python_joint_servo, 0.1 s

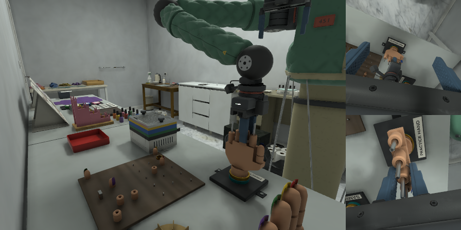R joints 93 40 -118 116 79 -65 -2, 651 -140 960, 0 0 -100, -98 18 0, 23. L joints 143 3 -121 128 131 -45 92, 441 -134 1262, 0 0 -100, 0 100 0, 110. Torso joints 837. Base. Camera 1161 32 1167, -72 -64 -27, -66 75 -2
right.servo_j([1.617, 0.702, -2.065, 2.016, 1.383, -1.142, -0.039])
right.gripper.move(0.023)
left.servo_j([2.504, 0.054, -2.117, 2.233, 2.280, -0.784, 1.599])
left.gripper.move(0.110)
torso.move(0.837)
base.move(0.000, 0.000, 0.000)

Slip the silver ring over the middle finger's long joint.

right.servo_j([1.616, 0.702, -2.065, 2.016, 1.382, -1.142, -0.039])
right.gripper.move(0.036)
